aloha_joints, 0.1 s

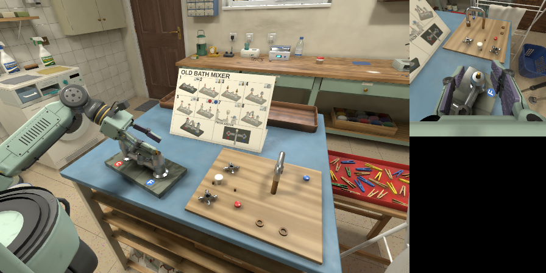R joints -94 76 68 114 51 83 51, 610 106 147, 21 -78 -59, -96 -26 0, 56. Torso joints 617. Base. Camera 216 -256 508, 76 35 -56, 40 -92 -4
[-1.641, 1.322, 1.188, 1.989, 0.886, 1.444, 0.888, 0.46, 0.617, 0.000, 0.000, 0.000]

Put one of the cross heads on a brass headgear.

[-1.674, 1.413, 1.127, 2.105, 0.978, 1.332, 0.764, 0.46, 0.617, 0.000, 0.000, 0.000]
